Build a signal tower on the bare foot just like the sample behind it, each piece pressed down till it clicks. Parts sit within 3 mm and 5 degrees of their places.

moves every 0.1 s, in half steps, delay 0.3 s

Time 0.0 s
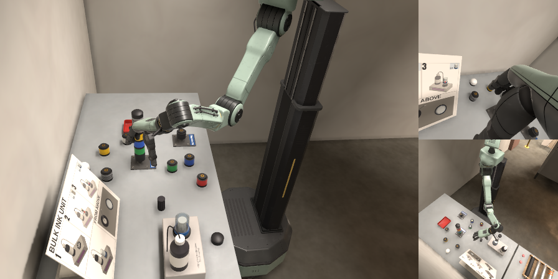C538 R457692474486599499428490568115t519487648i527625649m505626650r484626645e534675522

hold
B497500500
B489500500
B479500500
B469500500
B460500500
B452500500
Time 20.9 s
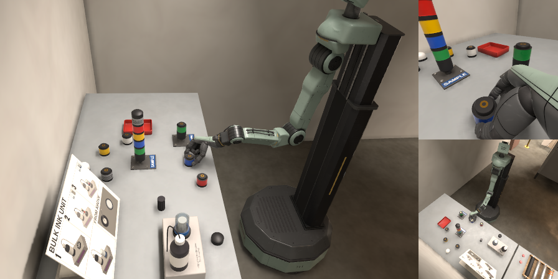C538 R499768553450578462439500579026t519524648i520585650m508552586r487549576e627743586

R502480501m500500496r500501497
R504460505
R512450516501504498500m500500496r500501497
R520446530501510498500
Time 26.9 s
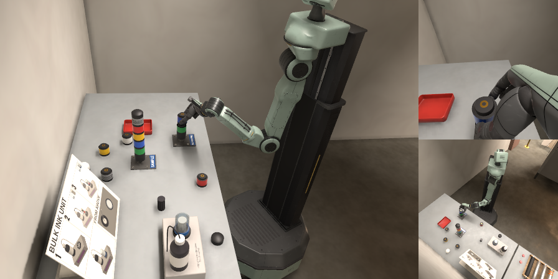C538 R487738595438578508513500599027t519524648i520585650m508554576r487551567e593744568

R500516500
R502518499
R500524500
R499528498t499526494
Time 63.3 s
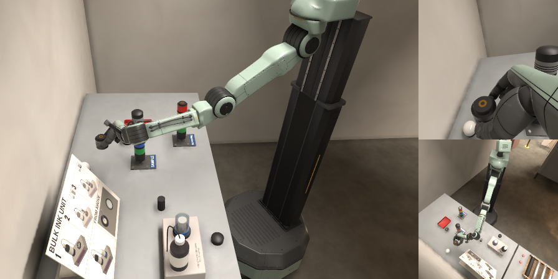C538 R409718518430571502504500600027t520523648i520585650m508554576r486552568e526667527

R500466500e497456500
R500474500e497460500
R500486500e497476500
Re500494500
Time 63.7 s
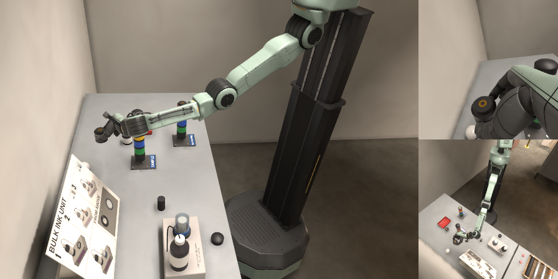C538 R409710518430571502504500600027t520523648i520585650m508554576r486552568e525657527

R500498500
hold
hold
R509480506500506500500
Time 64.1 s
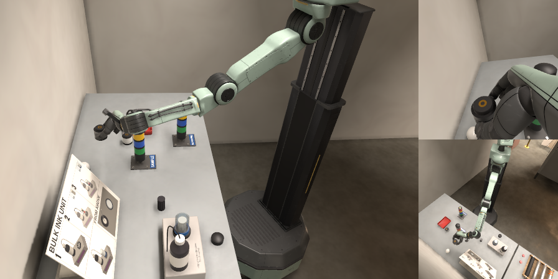C538 R409708518430571502504500600027t520523648i520585650m508554576r486552568e525654527

R518460511500512500500
R530442517500518500500
R540432527500522500500
R550430540500524500500
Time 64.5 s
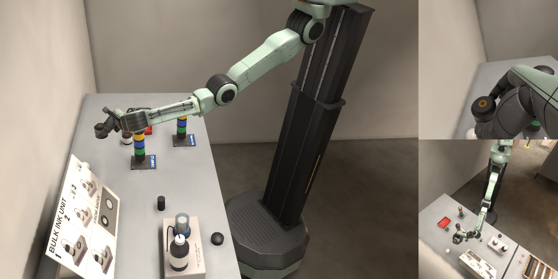C538 R411704520430571505508500600027t520523648i520585650m508554576r486552568e526656527

R556434548500524500500
R561448559502522499500
R565466564503520500500
R570482567503516500500
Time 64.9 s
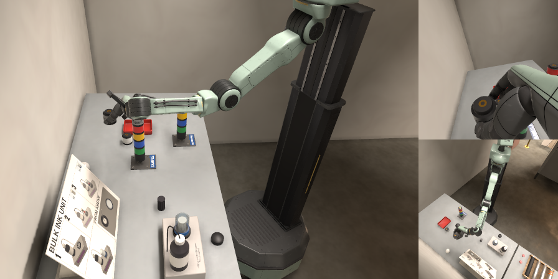C538 R422690528432571516524501597027t520523648i520585650m508554576r486552568e531663529

R574492570502512499500
R577502570
R580510570503506500500
R580514568
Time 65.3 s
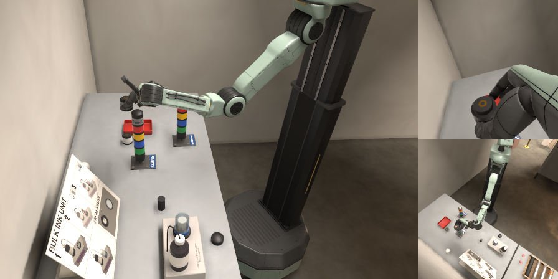C538 R439685544434572524535501594027t520523648i520585650m508554576r486552568e539675536

R582516564
R584516562t501525494
R585516561500502500500
R586518558
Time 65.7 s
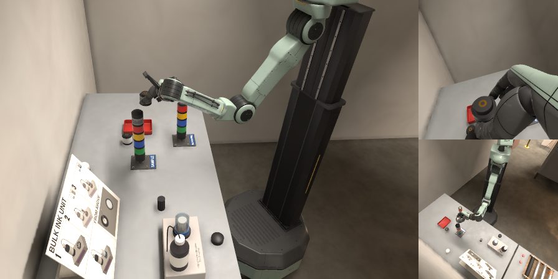C538 R454687557434571525536500593027t520523648i520585650m508554576r486552568e553688546

R586518558502500499500
R587520557
R587520557502500499500
R586522556
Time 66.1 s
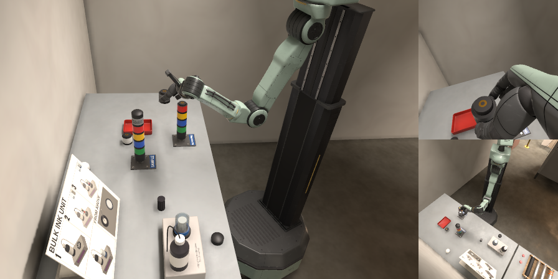C538 R475692571434571524535501594027t519523648i520585650m508554576r486552568e570698555

R583522555502498499500
R574522552
R559522546
R536524535501500502500
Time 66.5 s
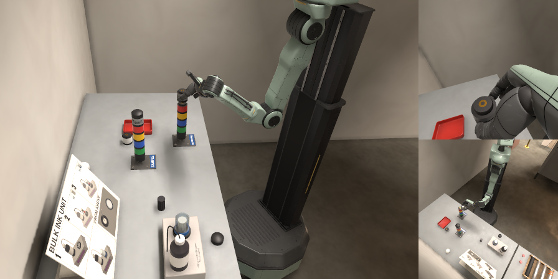C538 R494696583434572523534500594027t519523648i520585650m508554576r486552568e590703564

R518522524
R505512514
R500504503
hold
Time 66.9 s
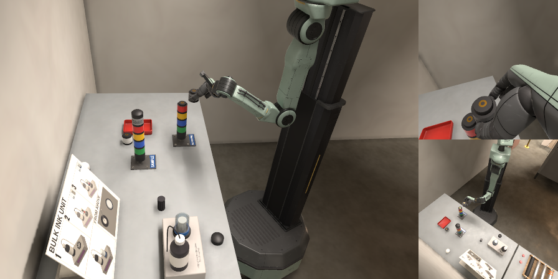C538 R501701590433571523533500594027t519523648i520585650m508554576r486552568e604704569

hold
R485502506
R467506512
R456510515499500498500
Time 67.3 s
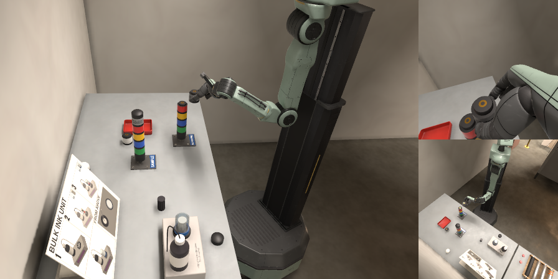C538 R501701590434571524533500594027t519523648i520585650m508554576r486552568e604704569

R454512515
R460512513
R470514510
R483514508
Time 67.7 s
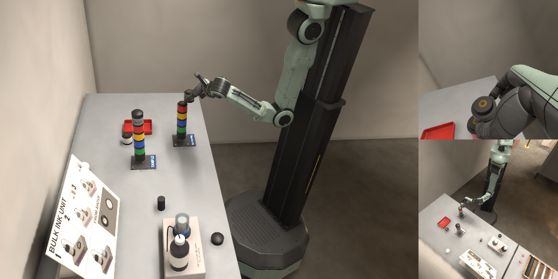C538 R492704593434572523533500594027t519523648i520585650m508554576r486552568e597704568

R490514503
R496514501
R498514501
R500514500
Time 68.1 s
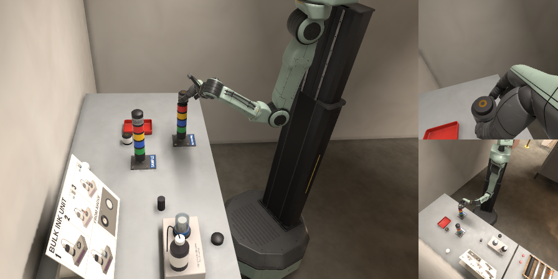C538 R487707595434572523533500594027t519523648i520585650m508554576r486552568e595704567

R502514499
R502518499
R500524500
R500528500
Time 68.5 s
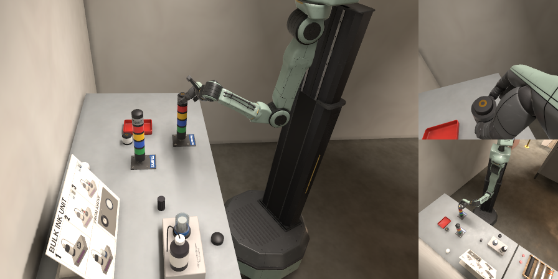C538 R487710595434571523533500594027t520523648i520585649m508554576r486552568e596704568

R500530500
hold
hold
R500512500t499526494
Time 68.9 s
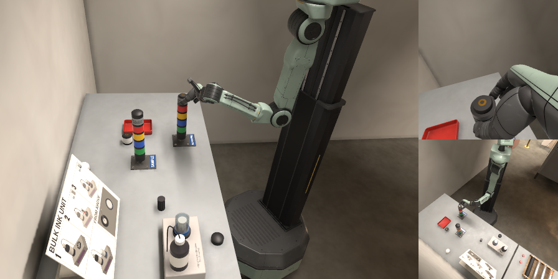C538 R487711595433570524533500594027t523523648i520584649m508554576r486552568e597704568

R500502500
R499496498
R499492498
R502492499
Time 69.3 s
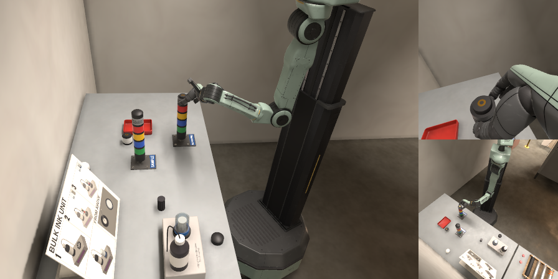C538 R487711595434571523533500594027t522522648i520584649m508554576r486552568e597704568

R502492499
hold
hold
R502498499t502520496i503481496
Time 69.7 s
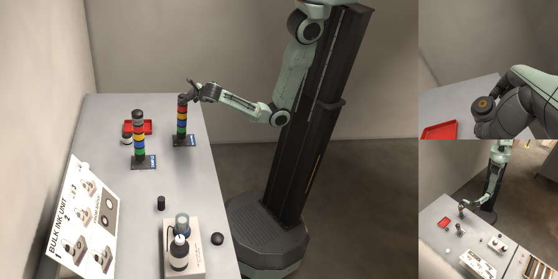C538 R487711595434572523534500594027t520523648i520585649m508554576r486552568e596704568

R502500499t501507499i501494499
R503500500t500499500i500501500
R504498499
R515484494t500499500
R528470487500498500500i500501500
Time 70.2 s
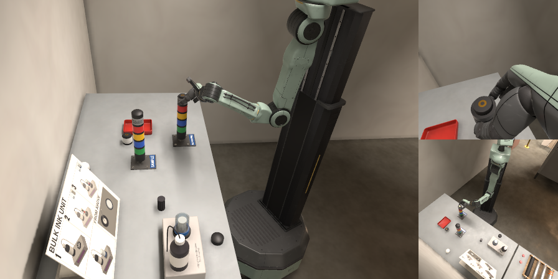C538 R487711595434571524534500594029t521521649i520586649m508554576r486552568e596704568

R539462476502496499500t500497500i500502500
R547464463502494499500t500495500i500507500m500499504r500499503
R547480440499490498500t499492500i500511500m500498508r500499506
R546498421499484498500t499491500i500513500m500498509r500499506
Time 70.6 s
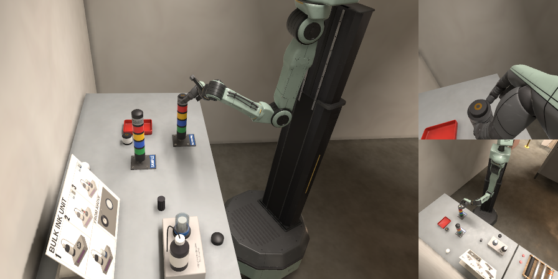C538 R493705592434571523532500595031t521520649i519587649m508554576r486552568e599704568

R542512412499480498500t499492500i500510500m500500507r500499507
R538522407499478498500m500501506r501499506
R534528405499478498500t500498500r501498505
R528532404498476497500
